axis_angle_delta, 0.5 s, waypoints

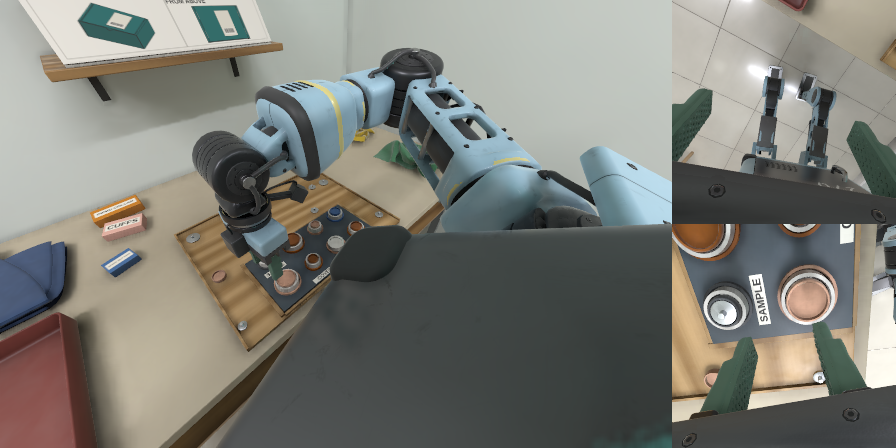R 414 -214 82, 1 1 -100, -99 17 -1, 46. L 344 122 320, 0 0 -100, 0 -100 0, 110. Base. Head -60 45. Camera 178 -70 437, 36 -61 -71, -86 -51 0

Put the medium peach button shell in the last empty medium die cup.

right position: 11.2 4.7 -1.2; gripper: 3.9
left position: 0.0 0.0 0.0
head: 0.0 -0.1
